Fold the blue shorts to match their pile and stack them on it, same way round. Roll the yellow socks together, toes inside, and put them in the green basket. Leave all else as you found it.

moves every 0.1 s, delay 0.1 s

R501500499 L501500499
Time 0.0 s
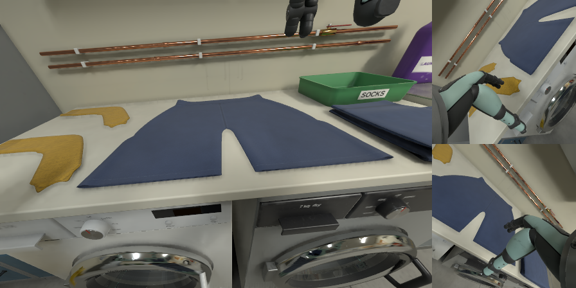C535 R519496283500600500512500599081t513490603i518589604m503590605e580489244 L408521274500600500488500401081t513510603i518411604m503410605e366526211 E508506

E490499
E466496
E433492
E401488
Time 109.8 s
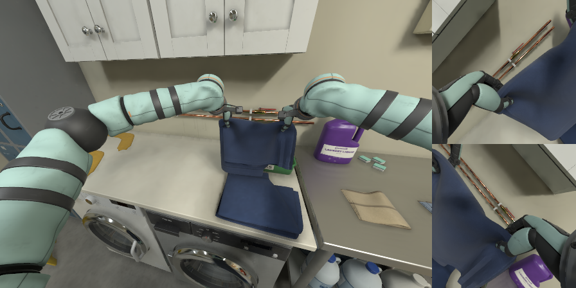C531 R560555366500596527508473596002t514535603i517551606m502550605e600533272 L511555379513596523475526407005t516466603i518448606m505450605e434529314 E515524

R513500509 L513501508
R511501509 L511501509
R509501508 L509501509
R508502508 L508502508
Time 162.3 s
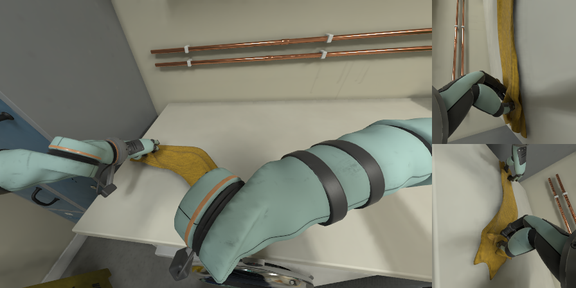C543 R495578289522597513456498590000t513538602i518549604m503547604e569533277 L439578331469576557416507446015t513475604i517448605m503448605e372529255 E515524

R502501499500500501500t503517492i499486495m500494498 Lt500504501i500495501m500494501
R502500499t501502500i500495499m500501500 Lt500503501m500495501
R501500499499500501500t500490503i499503501m500505501 Lt500507500i500491500m500492500
R500500499t500490503m500504501 Lt500502500i500495500m500498500
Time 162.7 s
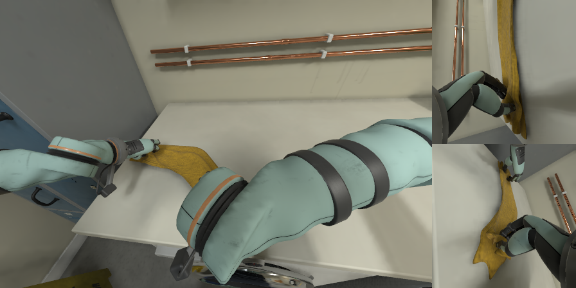C543 R495577289521597512456498590001t513535603i519549605m503549605e570533277 L439578330469576557416507446023t512479605i517443606m503443605e372529255 E515524

R501500499500500501500t500485502i499508501m500508501 Lt500508500i501490500m500494500
R501499499t500493501i499504501m500502501 Lt500504500i501495500m500499500
R501499498500500501500t500492500i499509500m500506500 Lt501510499i501490499m500493500
Rt500500499i500504500m500501500 Lt501505499i500496499m500498500
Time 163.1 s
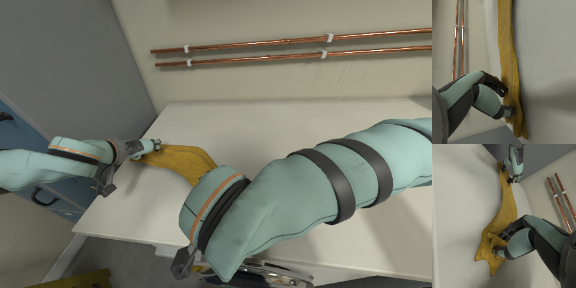C543 R496577289519597512456497590019t513523605i517555606m503554606e571533276 L439578330469576557416507446035t512484605i518435605m503439605e372529255 E515524

R500500499500500501500t500495499i500508499m500506499 Lt501510499i500491499m500493500
R500500499500500502500t500499500i501501500m500501500 Lt501506500i500497500m500497500
R501500498500500502500t500493500i501505500m500506500 Lt501510500i500496501m500493500
R501500498499500502500t500497500i500501500m500503500 L501498499t500507500i500500501m500496500
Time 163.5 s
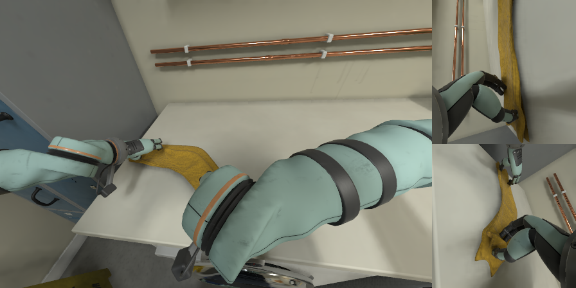C543 R496577288517598512456496590027t513520604i518560605m503558605e572534276 L439578330469576557416507446049t513492604i518429605m503433605e372529255 E515524

R501500498499500503500t500493500i500506500m500507500 L500492499t500507500i500500501m500496500
R501500498500500504500t500498500i500501500m500502500 L500487499t500503500
R500500497499500504500t500494500i500505500m500506500 L501483499t500498501
R500500497499500503500i500504500 L501481499t500495501
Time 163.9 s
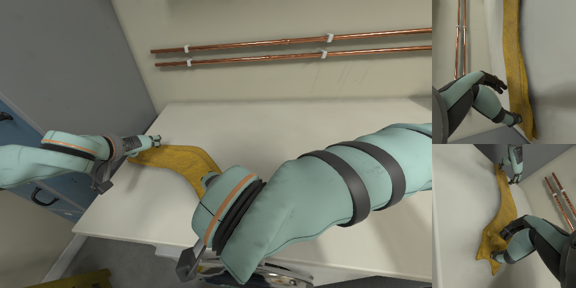C543 R495577288512599511457496590036t513515604i518564605m503564605e574536276 L439573330469576557416507446057t513498604i518429606m503429605e372529254 E515524

L502481501i500499500
R501501499 L503480503
R501502500 L506479505
R501502499 L508478506
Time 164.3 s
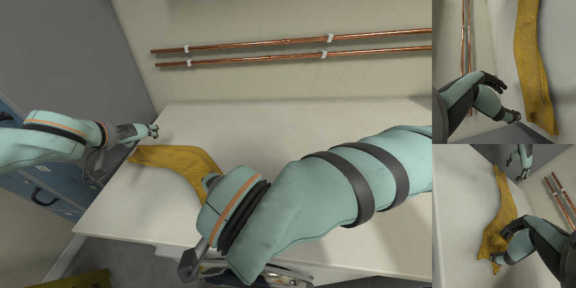C543 R495577288511599510457495590044t512511604i518568605m503568605e575536276 L441564332469577557416507446053t513494605i518428606m503429605e373528256 E515524

R501502499 L509478507501500500500
R500502499 L508481506
L505489503
L502496500
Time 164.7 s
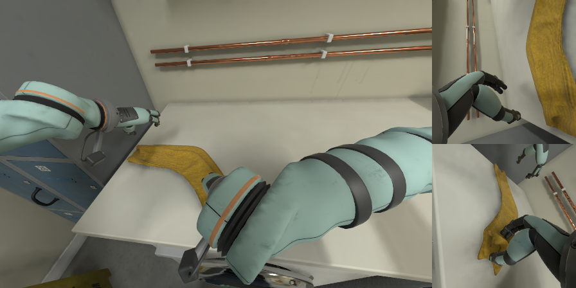C543 R495578288511599510457495590044t512511604i518568605m503568605e574537276 L444556335469576557416507446052t513493605i518428606m503429605e375525259 E515524

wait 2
R501501499
R501502499
R500502499
R500503499
